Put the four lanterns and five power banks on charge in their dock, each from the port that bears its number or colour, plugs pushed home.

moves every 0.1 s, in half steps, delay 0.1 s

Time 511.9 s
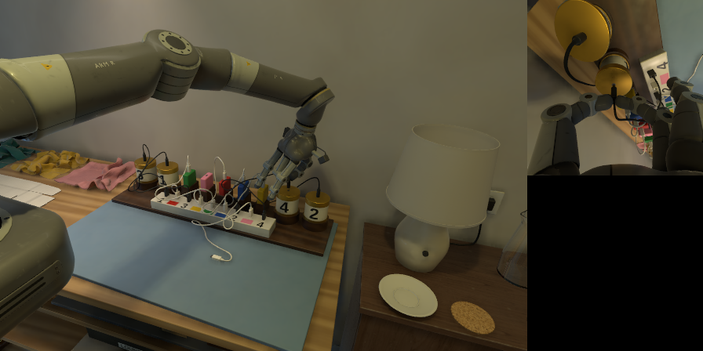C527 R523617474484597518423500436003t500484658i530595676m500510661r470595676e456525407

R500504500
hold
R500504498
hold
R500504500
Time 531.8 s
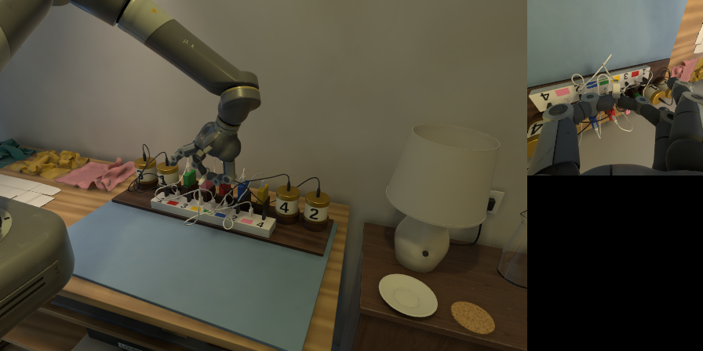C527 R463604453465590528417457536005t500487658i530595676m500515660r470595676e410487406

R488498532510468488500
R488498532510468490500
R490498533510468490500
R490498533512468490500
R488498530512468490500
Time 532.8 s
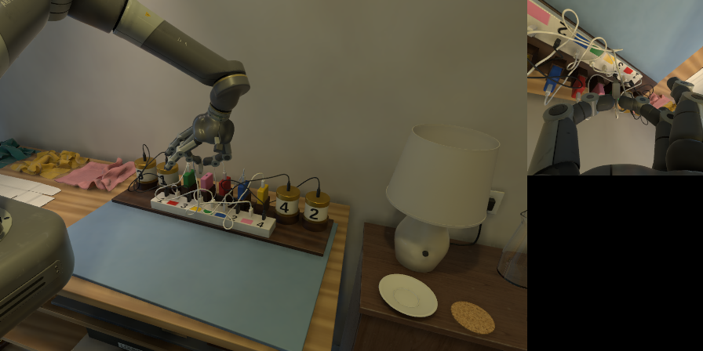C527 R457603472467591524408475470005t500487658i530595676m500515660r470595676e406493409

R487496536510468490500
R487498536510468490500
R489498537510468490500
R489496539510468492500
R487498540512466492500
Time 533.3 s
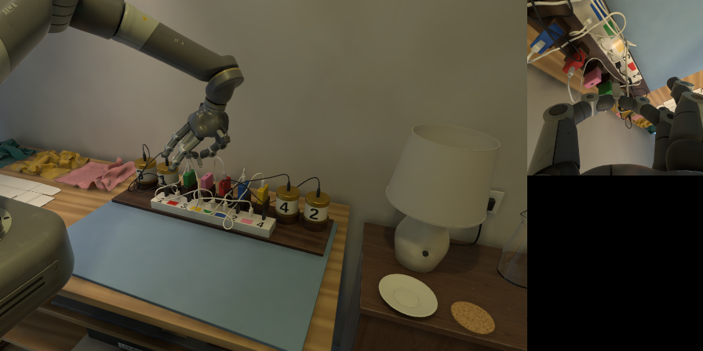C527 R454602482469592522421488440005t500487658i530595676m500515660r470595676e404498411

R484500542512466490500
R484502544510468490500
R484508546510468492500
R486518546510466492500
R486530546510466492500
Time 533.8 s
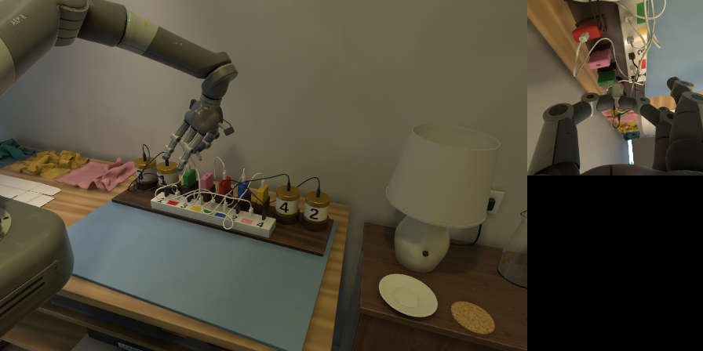C527 R449603494470593521444501417005t500487658i530595676m500515660r470595676e406504413

R484550542509472494500
R488572534507482495500
R494574521505490497500
R500556510
R504534503500500500500
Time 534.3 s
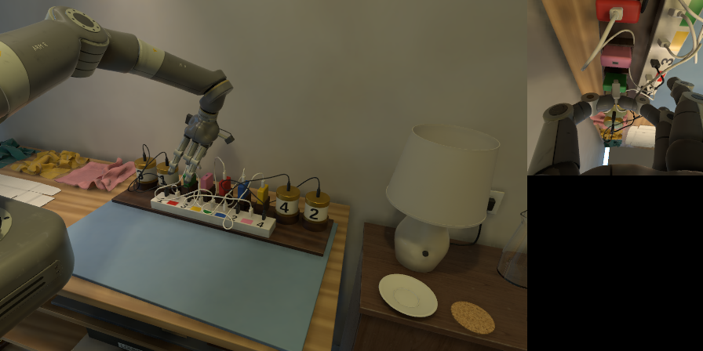C527 R446618504471594519465508407005t500487658i530595676m500515660r470595676e410519417

R504520499500500500500t500508495i500499501m500487493r500499500
R507512497t500505497m500491496
R511508496m500493496
R515502495
R516500493
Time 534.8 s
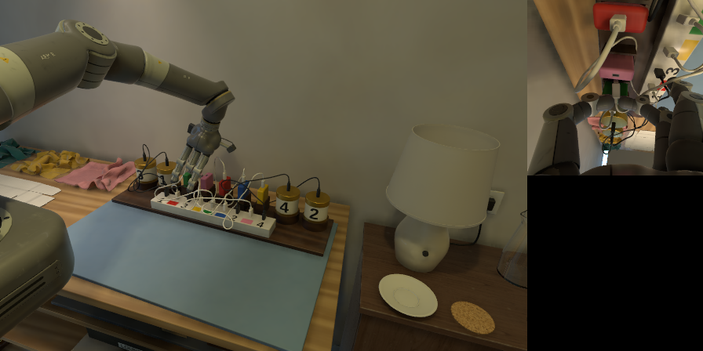C527 R448624504471594519466508406005t500487658i530594677m500515660r470594677e413523417

R513498494499500496500
R511498496497502491500
R504498499494502487500
R500500500493502482500e465514502
R500500500495502483500
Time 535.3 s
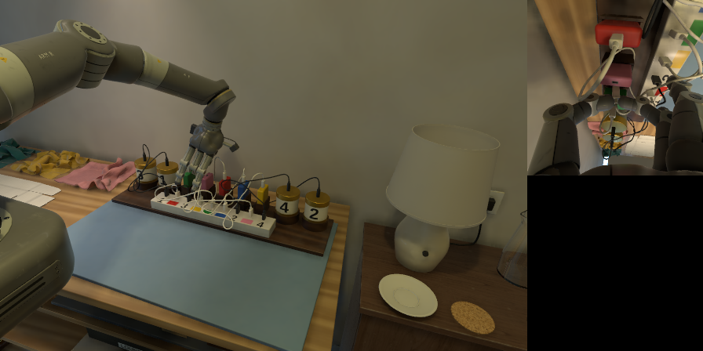C527 R451624503476596517465508407005t500487658i530594677m500515660r470594677e411523417

R498500500496500489500
R498494498
R498486498500500498500
R496478497502500502500
R498476498503500507500
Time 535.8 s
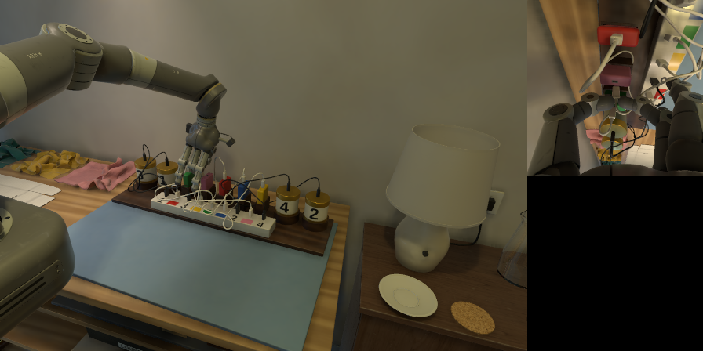C527 R451623503485598515465509407005t500487658i530594677m500515660r470594677e405524417

R502480500503500509500
R502490500
hold
hold
Rt500506497i500502499m500490495r500502499
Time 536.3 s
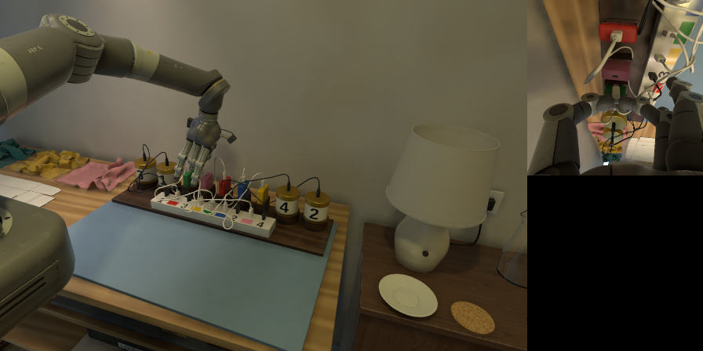C527 R451619502480597516465509407005t500487658i530594677m500515660r470594676e407521417

Rt500507496i500501499m500489494
Rr500501500
hold
hold
R509502497506498503500r500499500
R515502495509498508500
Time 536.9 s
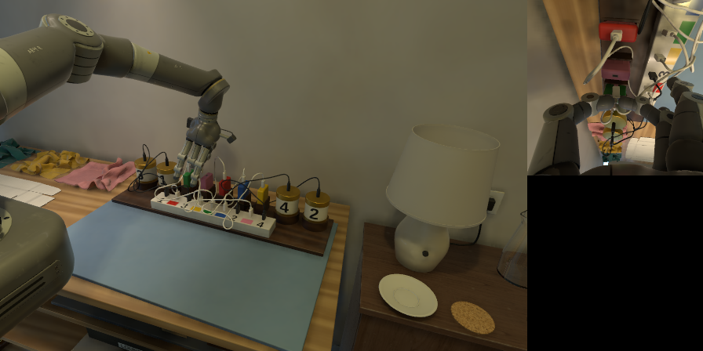C527 R450619502480597516465509407005t500487658i530595676m500515660r470595676e407521417

R518502493508500510500
R517502495511498508500
R517502495511498508500
R513502494509500508500
R507504497505500505500
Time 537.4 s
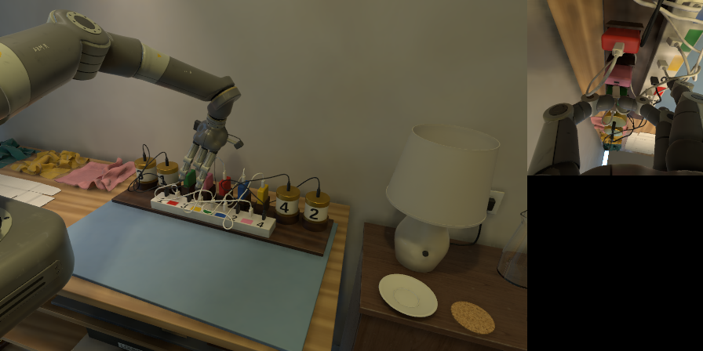C527 R455619501473593525466515407005t500487658i530595676m500515660r470594676e411519417

R500506498
hold
hold
hold
hold
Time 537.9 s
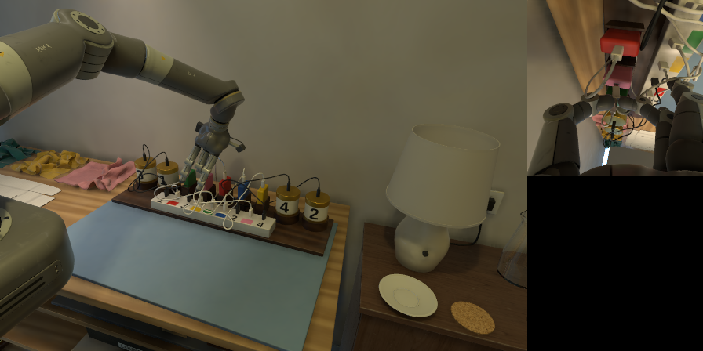C527 R455620501471592527466516407005t500487658i530595676m500515660r470594676e412519417

hold
R500502502
R497504504
R498504502
R498504500t500509495m500486493
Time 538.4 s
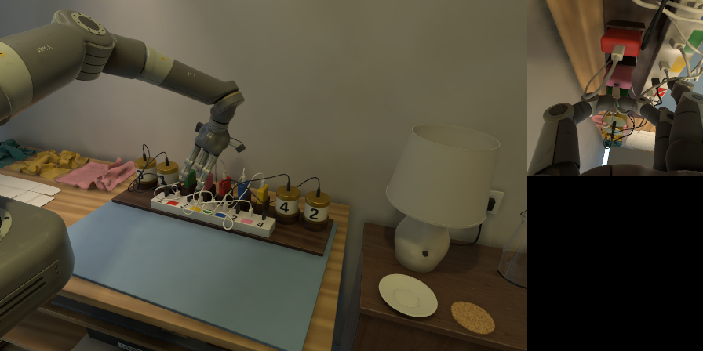C527 R455620501471592526465516407005t500487658i530595676m500515660r470594676e412519417

Rt500510494m500484491
R498506498t500511493m500482489
Rt500513492m500480488
Rt500514491m500478486
Rm500476485
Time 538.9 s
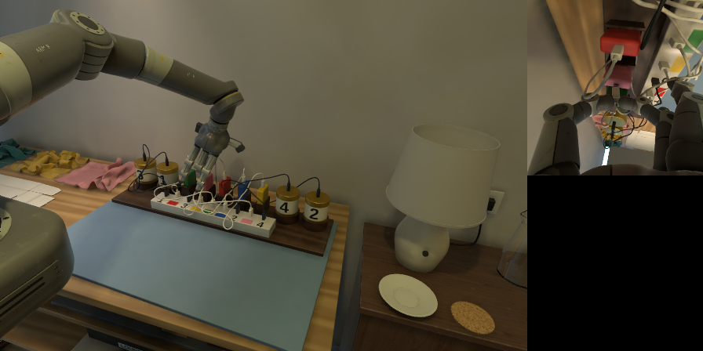C527 R455621501471592527465516408005t500487658i530595676m500515660r470594676e412519417

hold
Rm500478486
R498502500t500512493m500480488
R498498500m500481489
R498496500t500511493m500482489
R500492498t500508495i500498501m500487493r500499501
Rt500505497m500492496
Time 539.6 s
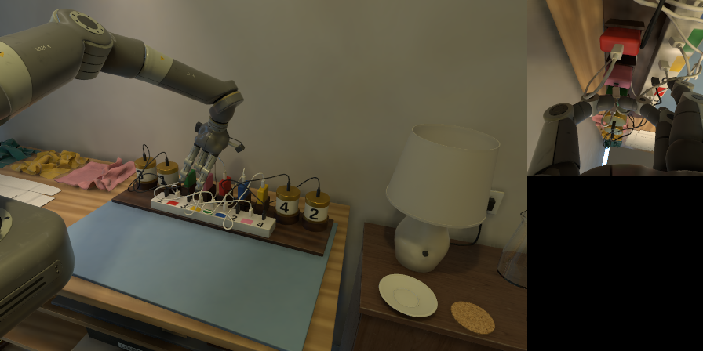C527 R454620501471592527466516407005t500487658i530595676m500515660r470594676e412519417

Ri500499501
hold
hold
hold
R502498500496502491500t500507496i500501499m500489494r500502499
R504498501493502482500
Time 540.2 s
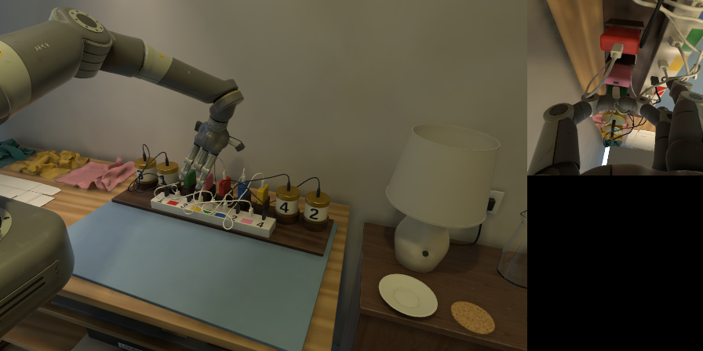C527 R455619501472592526465516408005t500487658i530594677m500515660r470593677e412518417

R500502502496500487500t500508495m500487493r500501499
R500506502t500507496m500488494
R500504500
hold
hold
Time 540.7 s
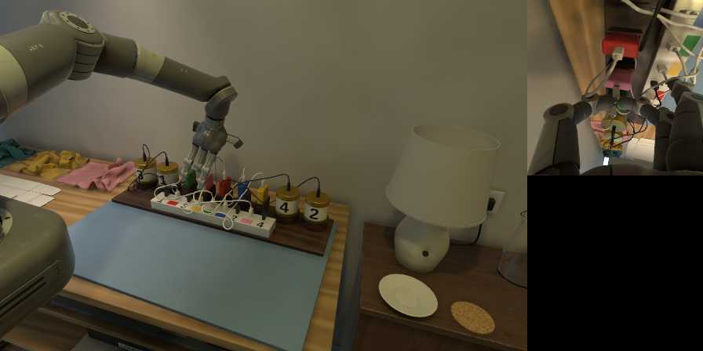C527 R455620501479595524466516407005t500487658i530595676m500515661r470594676e407519417

hold
hold
R500502500
R498504500
R498504500
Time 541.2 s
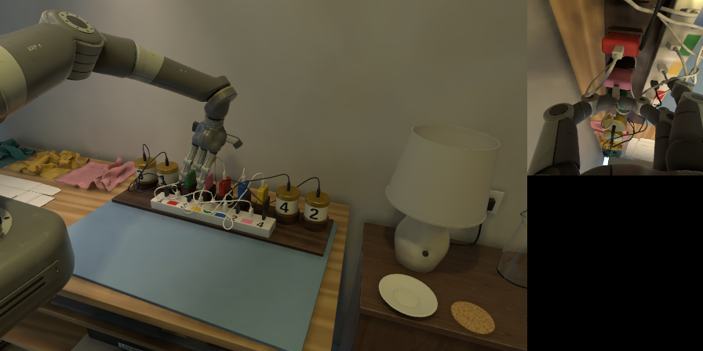C527 R455620501479595524466516407005t500487658i530595676m500515661r470595676e407519417

R498504500
R498504498
R498504498i500499501
Rt500509495m500486492
R500504500498502500500t500510494m500484491
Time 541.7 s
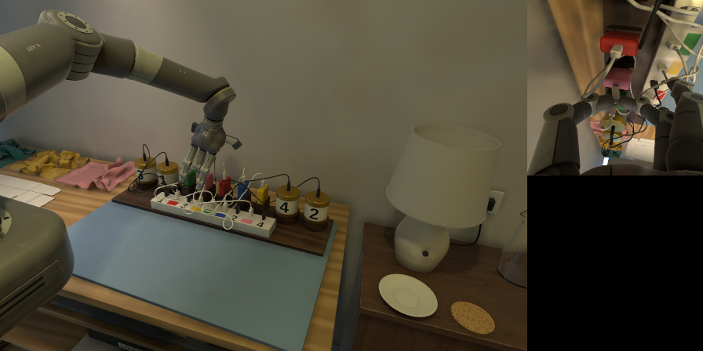C527 R454621501479595524466516407005t500487658i530595676m500515661r470595676e407519417

Rt500512493m500481489
R500502498500500500500t500513491m500479487
Rt500514491m500477486
R502502500t500515490m500476484
hold
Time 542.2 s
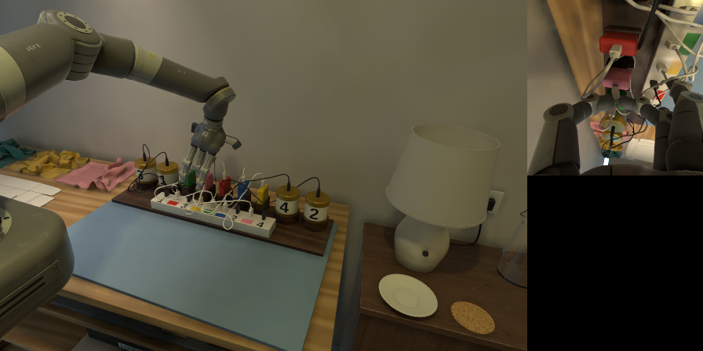C527 R454621501479595524466516407005t500487658i530594677m500515661r470595676e406519417

hold
hold
R500500498
hold
Rt500514491m500478486r500499501
R500502498t500510494i500498501m500483490r500498501
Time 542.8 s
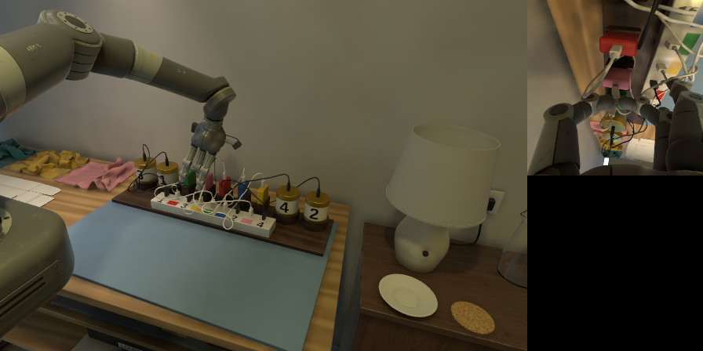C527 R454621501479595524466516407005t500487658i530594677m500515661r470595676e407519417

Rt500507495i500497501m500488493r500497501
Rt500508495i500499500m500487492r500499500
R500502500t500510494i500501500m500484491r500501500
Rt500511493i500502499m500482489
Rt500512493m500480488
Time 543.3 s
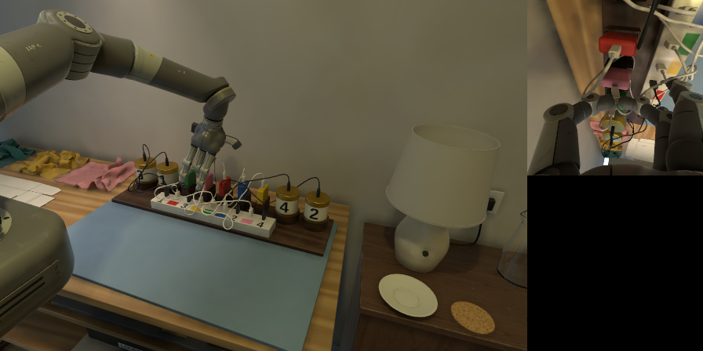C527 R454621500479595524466516407005t500487658i530594677m500516661r470593677e406519417

Rt500514491m500477485r500501500
R502504502499500496500t500515490m500476484
R503508505497500493500
R503508505496502489500
R505508505495504485500
R503508505491504482500
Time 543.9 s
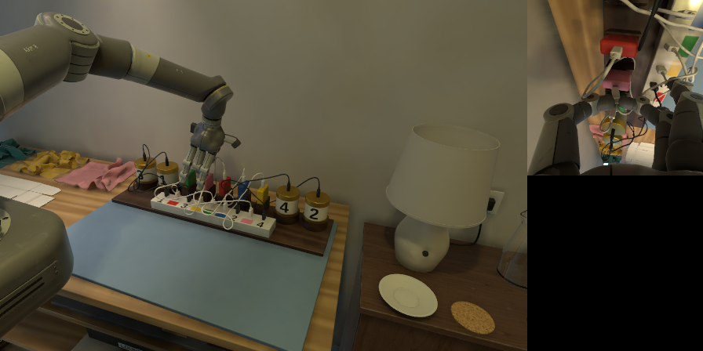C527 R455621501484596522466516407005t500487658i530594676m500516661r470595677e405520417

R504510503489504480500
R506512503489502482500
R508512503489502484500
R504512503492502488500
R497512506
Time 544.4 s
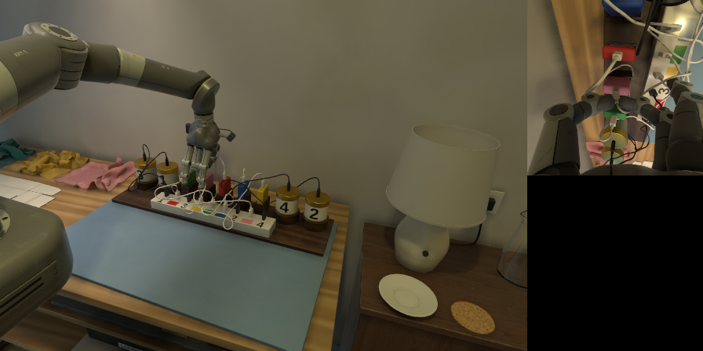C527 R456621501500599513466512407005t500487658i530594676m500516660r470595676e400525417

hold
hold
R499514504t500517489i500501500m500472482
R499518504t500522484m500466474
R499522504m500465474
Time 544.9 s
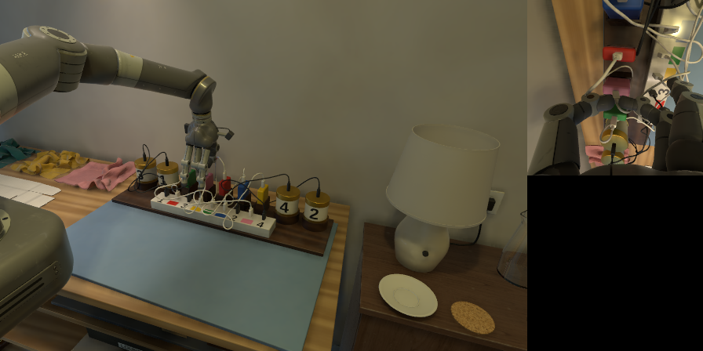C527 R456621501502599512466512407005t500487658i530595676m500516660r470596676e399526417

R499526504t500523483i500499500m500464473r500499500
R499528504
R499532504
R499534506
R499534506
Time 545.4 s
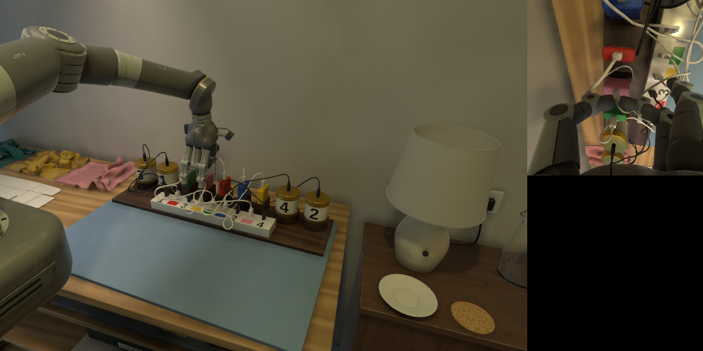C527 R456622501502599512466512407006t500487657i530594676m500517660r470596676e399526417

R497534508
R494534509
R497534508
R499534508
R503534507
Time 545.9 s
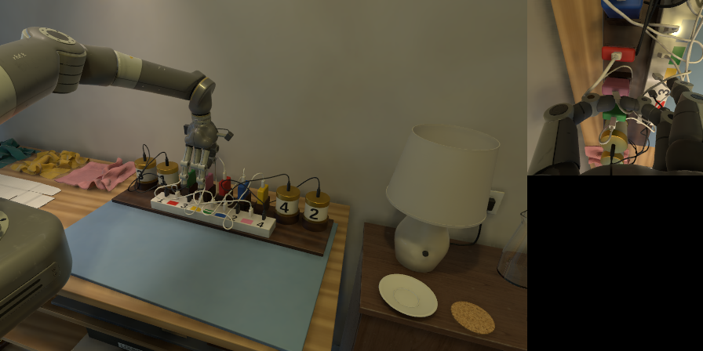C527 R456622501503599512466512407006t500488656i530594676m500518660r470596676e399526417

R507534505t500521486
hold
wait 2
R504530509t500520487m500463475
R504526509t500519488m500465477
R502524511t500518489m500466479
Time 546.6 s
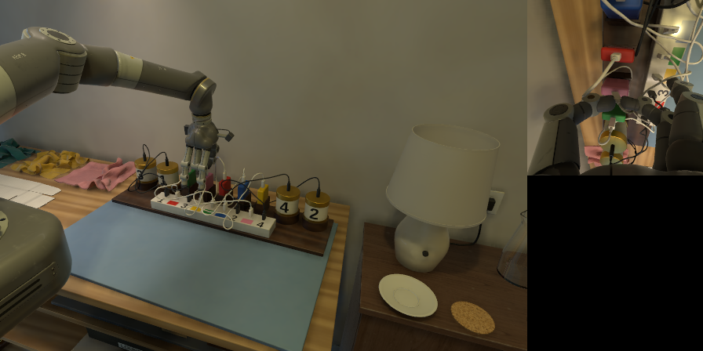C527 R456622501502599512466512407006t500488656i530594676m500518660r470596676e399526417

R502520511t500518490m500467480
R502518511t500517490m500468481
R502516511
R501514508m500469481
R501512508t500517489m500470482
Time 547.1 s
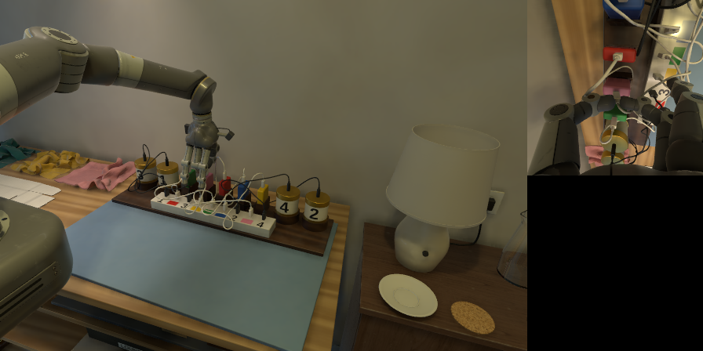C527 R456622502502599512466512407006t500488657i530594676m500517659r470596676e400526417

hold
R499514504
hold
hold
Rt500521485m500466477
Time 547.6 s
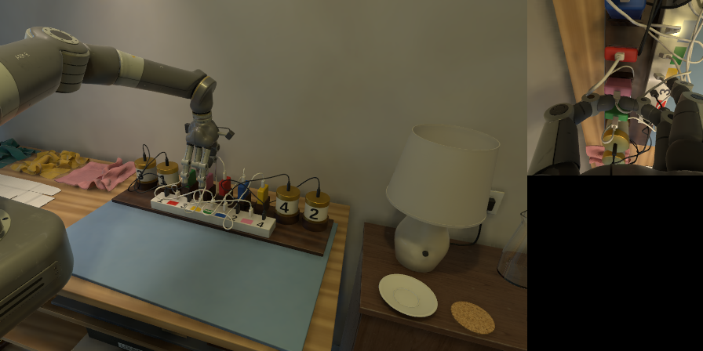C527 R456622502502599512466512407006t500488658i530594676m500516659r470596676e400526417

R501516506t500522483m500464475
hold
hold
R499516504
hold
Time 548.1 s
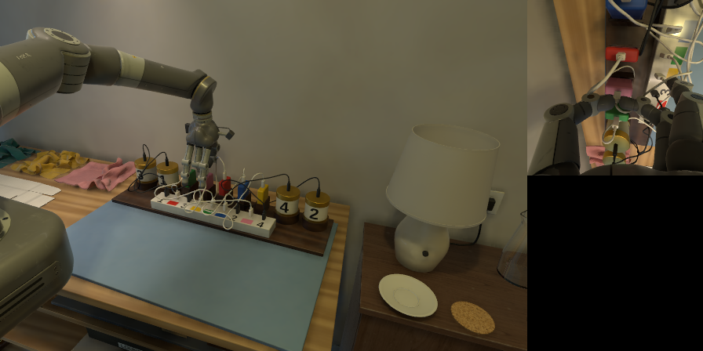C527 R456622503502599512466512407006t500487658i530594676m500516659r470596676e400526417

hold
R499520504
R499524504
R499526504
R499528504
R499524504
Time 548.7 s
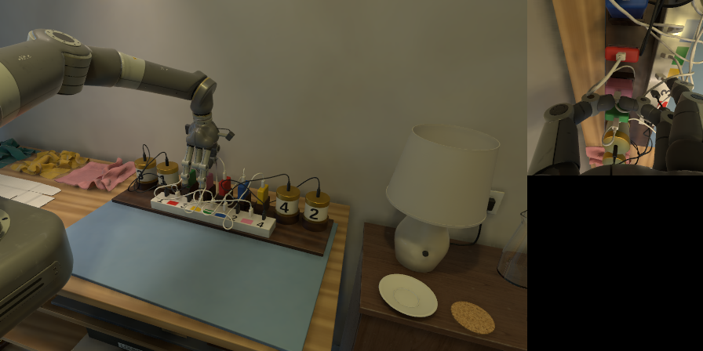C527 R456623503502599512466512407006t500487658i530594676m500516659r470596676e401527417

R499526504
R497526506
R495528507
R497528506
R499528504
R504528503
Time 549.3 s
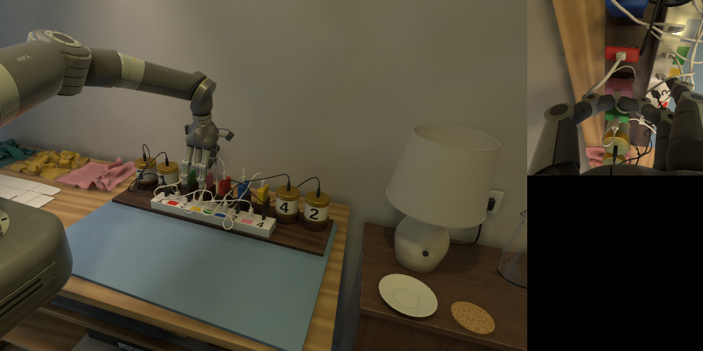C527 R456623503503599512466512407006t500487658i530594676m500516659r470596676e401528417

R506530501
hold
R506530503
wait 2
R504522503t500520486i500503499m500467479r500501499
R501514504t500508493i500514493m500480490r500513493
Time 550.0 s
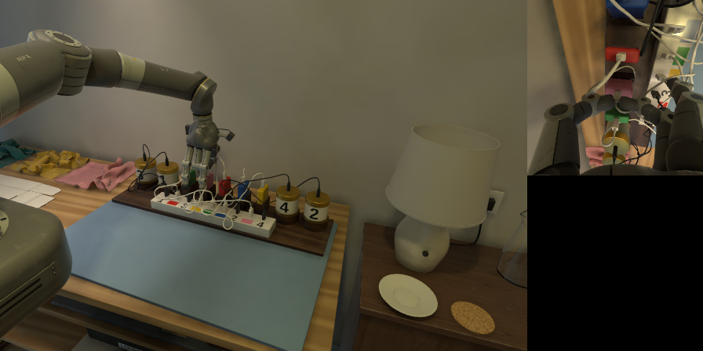C527 R456623503502599512466512407006t500487658i530594676m500517659r470596676e401527417

R499506504t500494499i500519489m500498499r500517490
R501498504t500489501i500521487m500505501r500522486
R512490500t500489501i500519487m500507502r500518487
R523480494t500492500i500513490m500507502
R530474489t500497499
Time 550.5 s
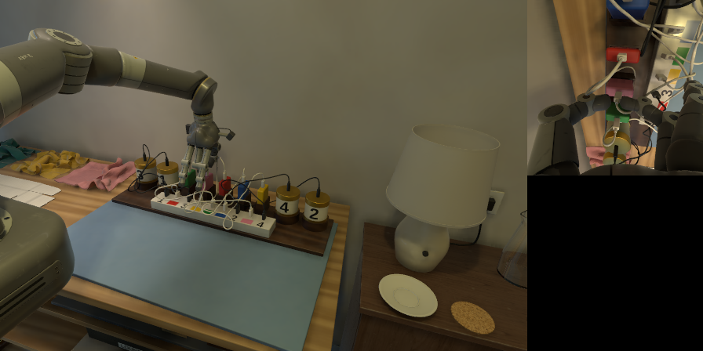C527 R457622503502599512466512407017t500479658i530619662m500519659r470619662e401526417

R528470489i500502498m500501500
R518470493m500499500r500501499
R509474497t500500501
R502484498i500502498e496498499
hold
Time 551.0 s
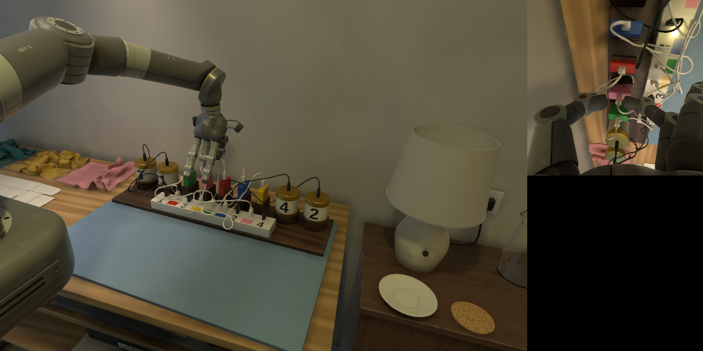C527 R463614501502599512466512407022t500476657i530623659m500522660r470624657e403521417

hold
hold
hold
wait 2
R500482500t500492500m500509500
R502464500t500485503m500517506
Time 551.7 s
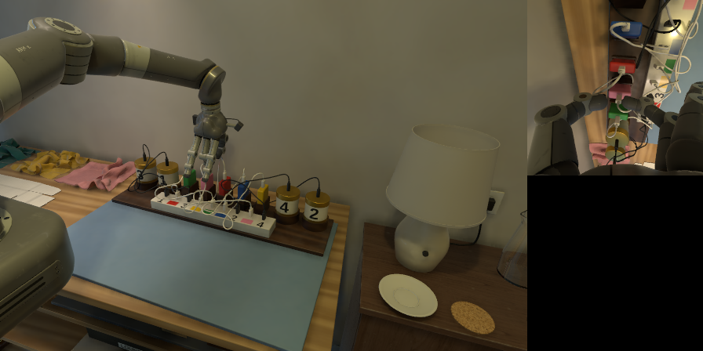C527 R463614500502599512466512407022t500476658i530623659m500521660r470624657e402522417

R500452500t500483509m500520512
R500448498t500486510
R500444500t500492508
R500444498
R498444489
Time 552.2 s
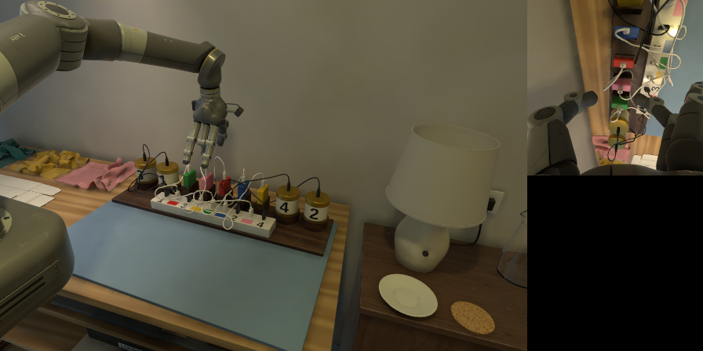C527 R463601501502599512466512407062t500458668i530623659m500543672r470624657e402514415

R492444476
R481454456
R475468437
R471482424t500499500
R470488419t500499500e426468469
